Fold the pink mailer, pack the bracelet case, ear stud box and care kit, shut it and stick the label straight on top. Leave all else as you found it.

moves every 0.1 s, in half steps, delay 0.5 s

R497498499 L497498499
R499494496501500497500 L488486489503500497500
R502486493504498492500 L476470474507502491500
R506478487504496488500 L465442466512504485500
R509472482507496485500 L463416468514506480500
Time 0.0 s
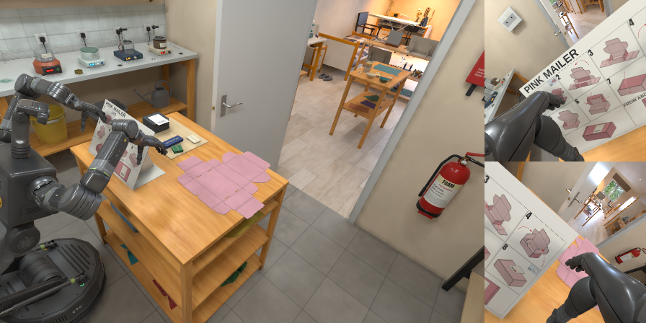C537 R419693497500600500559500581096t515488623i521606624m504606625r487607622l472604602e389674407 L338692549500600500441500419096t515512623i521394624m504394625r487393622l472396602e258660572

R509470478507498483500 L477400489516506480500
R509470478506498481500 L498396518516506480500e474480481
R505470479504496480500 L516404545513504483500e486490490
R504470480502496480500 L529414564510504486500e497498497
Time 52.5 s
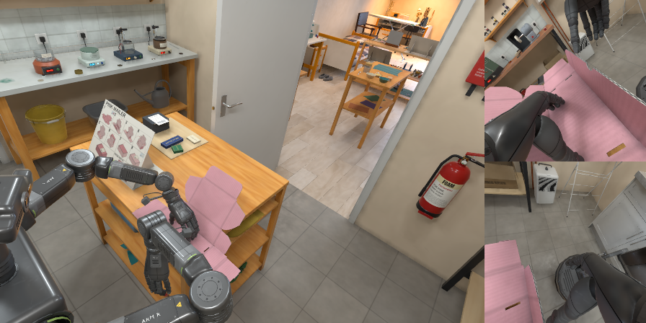C537 R464725380514592536504536407096t515488623i521606624m504606625r487607622l472604602e502663330 L464736434503600499426503567096t515513622i521395624m504394625r487393622l472396602e371674451

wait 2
R493478498499504503500
R482454498498512505500
R475430500496522508500e484446508
R474424505494530508500e482434508
R477430508493536511500e481448507 Lm500502501
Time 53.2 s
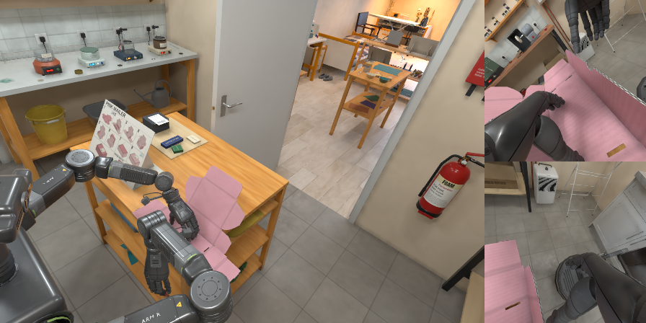C537 R464725380514592536504536407096t515488623i521606624m504606625r487607622l472604602e502663330 L464736434503600499426503567096t515513622i521395624m504393625r487393622l472396602e371674451

R481442511491540512500e487470507
R488456513491540512500e490482508 Lt497495501
R490466514493540511500
R492476513493538511500 Lm501502501
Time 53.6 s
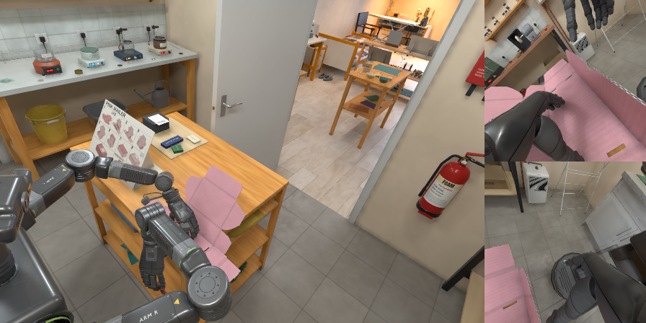C537 R460713380515594532491534406096t515488623i521606624m504606625r487607622l472604602e500655331 L464736434503600499426503567096t515513622i521395624m504393625r487393622l472396602e371674451

R490482514493540511500
R492490513493540511500
R491496516495540510500e502504499
R493504515495540510500e504508499
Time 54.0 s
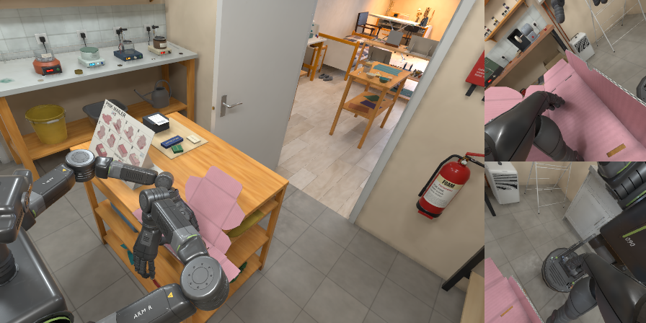C537 R456704382515596523464527411096t515488623i521606624m504606625r487607622l472604602e498650333 L464736434503600499426503567096t515513622i521395624m504394625r487393622l472396602e371674451

R491510516496538512500e506518500
R488520515494540513500e510530499 Lm501502502
R486528515494540513500e510530499
R483536517493540511500
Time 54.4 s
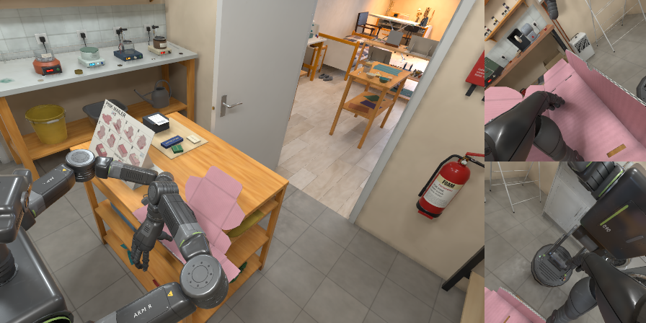C537 R454702384513598514440520423096t515488623i521606624m504606625r487607622l472604602e497651334 L464736434503600499426503567096t515513622i521395624m504393625r487393622l472396602e371674451

R479546514493538511500
R475554513495538510500
R474562511495536510500e508536499
R474564511495530510500e505534502
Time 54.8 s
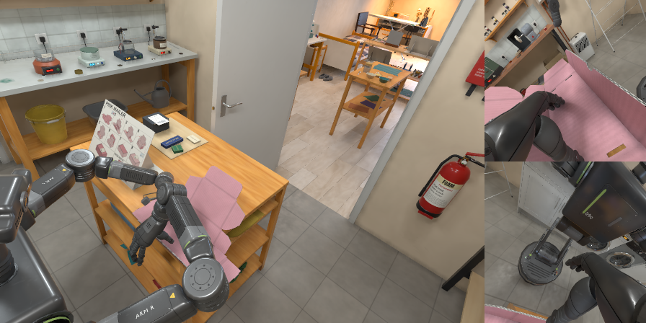C537 R451705387509599508420511441096t515488623i521606624m504606625r487607622l472604602e499655334 L464736434503600499425503567096t515513622i521395624m504393625r487393622l472396602e371674451

R479558512494524508500
R498542520
R519522531499506503500 Lt496495500
R539502544
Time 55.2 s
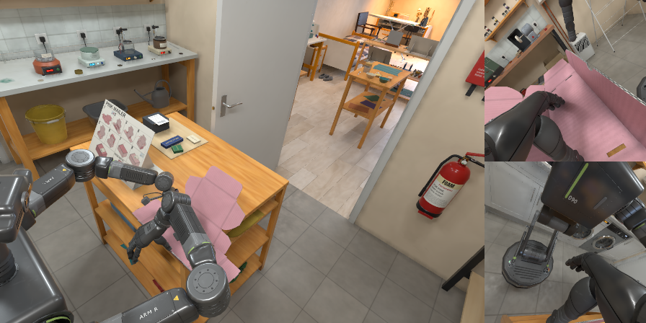C537 R446715390503600502407504463096t515488623i521606624m504606625r487607622l472604602e500662334 L464736434503600499425503567096t515513622i521395624m504393625r487393622l472396602e371674451

R546494554e485502529
R552498558e480502534 Lt495494501
R551512556e478508540 Lm501503501
R541534545t498497499 Lt496494501
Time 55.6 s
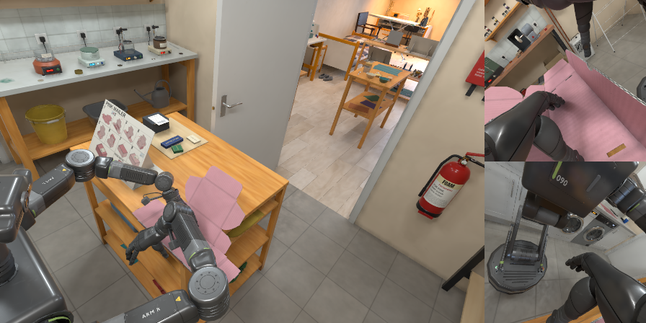C537 R445724393500600499404499473096t515488623i521606624m504606625r487607622l472604602e500667336 L464736434503600499425503567096t515512622i521395624m504393625r487393622l472396602e371674451

R530552532t497495498
R516542516 Lm501503502
R511530507t496496498
Rt494495498 Lt498494501
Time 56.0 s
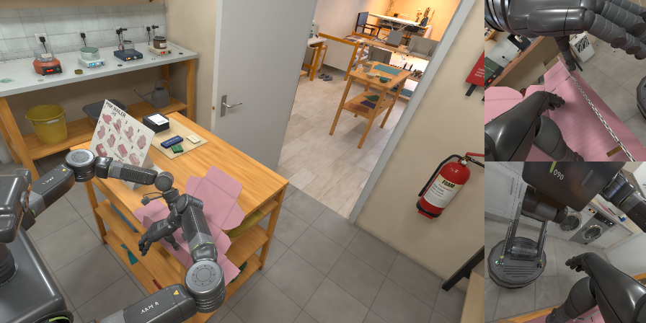C537 R454724404499600498404498474096t517491624i521606624m504606625r487607622l472604602e497668342 L464736434503600499425503567096t515513622i521395624m504393625r487393622l472396602e371674451

Rt493495498
Rt492495498
Lt499495501m503504501
Rt491495497 Lt500495501m504505501
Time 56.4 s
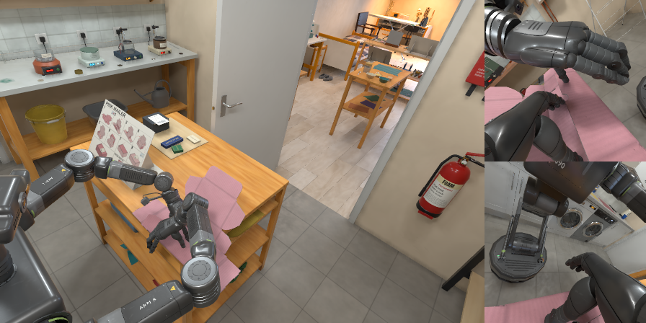C537 R456728408502600500403502474096t519490623i521606624m504606625r487607622l472604602e495671345 L463736434503600499425503566096t513512622i521395624m502393625r487393622l472396602e371674451

R511518500t491496497
R508504497498498507500t490496497
R499488492t491496498 Lm503505502
R485472480t494496498 Lt499494501
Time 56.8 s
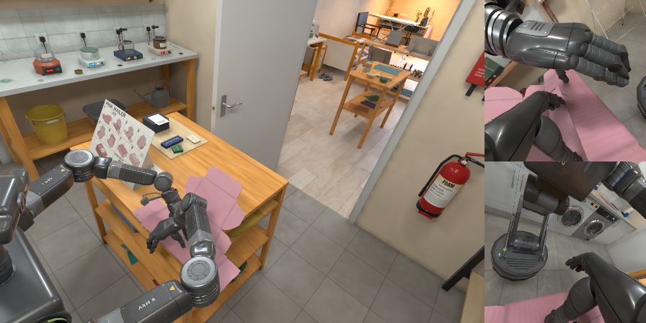C537 R456729408503600500403503474096t518489623i521606624m504606625r487607622l472604602e495671345 L463736434503600499425503566096t513512622i521395624m503393625r487393622l472396602e371674451

R469462466t495497498e513476476
R461466448t496499499e518474466
R463476437t498500499e522480459
R481478434e524488453 Lm501505502
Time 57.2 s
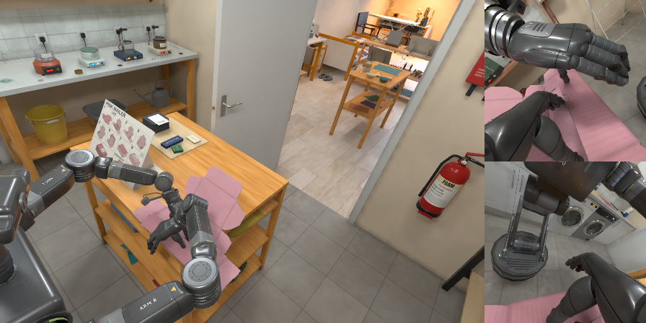C537 R456728407502600500403501474096t513489622i521606624m504606625r487607622l472604602e496671344 L464736434503600499425503566096t515513622i521395624m505393625r487393622l472396602e371674451

R499476443t503500500e522490454 Lt497494501
R506482464t502500502e514490468 Lm500505502
Rt503500502
Lm500505502
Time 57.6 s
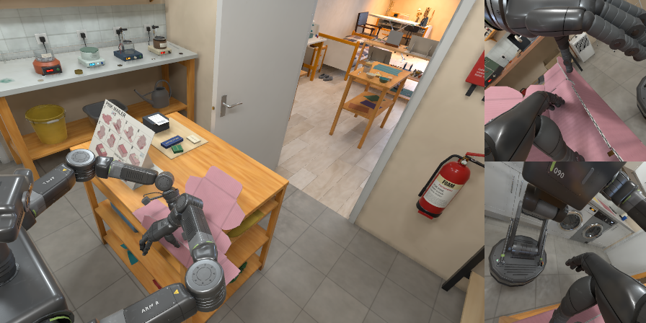C537 R450722399500600499404500474096t509488621i521606624m504606625r487607622l472604602e499666338 L464736434503600499425503567096t516513622i521395624m505393625r487393622l472396602e371674451

Rt503500500 Lt497494501
hold
hold
hold
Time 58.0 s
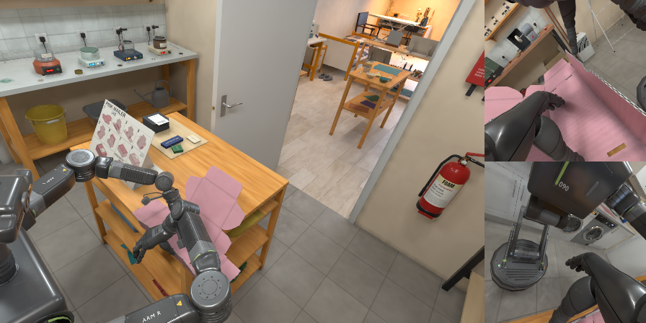C537 R450719391500600499404500474096t512488623i521606624m504606625r487607622l472604602e502664331 L464736434503600499426503567096t516513622i521395624m504393625r487393622l472396602e371674451

Lm501506502
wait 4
Lt497494501
hold
Lm500506502
Lt496494501
R497488497
R490468489499500498500
R480440484
R474414486499498496500e489448500
R473430497497496499500
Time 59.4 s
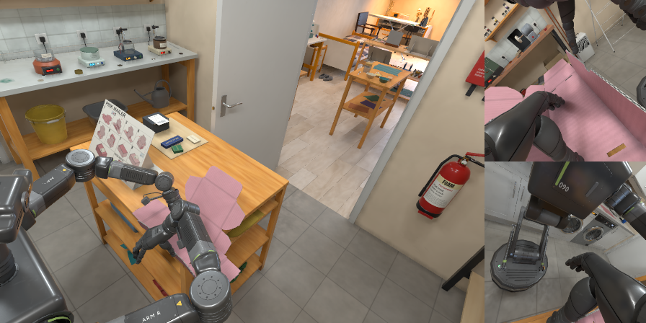C537 R450719391500600499404499473096t515488623i521606624m504606625r487607622l472604602e502664331 L464736434503600499426503567096t515513622i521395624m504393625r487393622l472396602e371674451

R477490506498494501500
R485556512499494503500 Lt497493501m501505502
R496590512501496502500e500544519
R505586513503498501500
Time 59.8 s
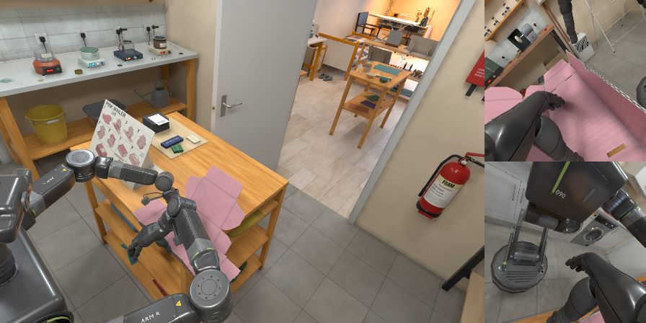C537 R447710388501600499404501473096t515488623i521606624m504606625r487607622l472604602e501659331 L464736434503600499426503567096t515513622i521395624m504394625r487393622l472396602e371674451

R515566518
R525540529 Lt497494501m501506502
R540514541
R548500551e485504529
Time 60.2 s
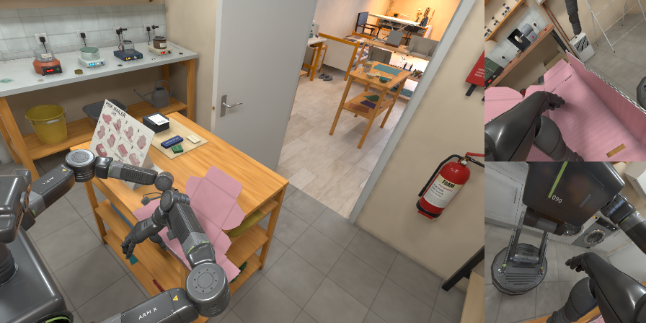C537 R443715390501600498405500470096t515488623i521606624m504606625r487607622l472604602e500661334 L464736434503600499426503567096t515513622i521395624m504393625r487393622l472396602e371674451

R552502558e480504534
R549518555e479512537
R540542543e482528534
R527550529t498496499e487530524
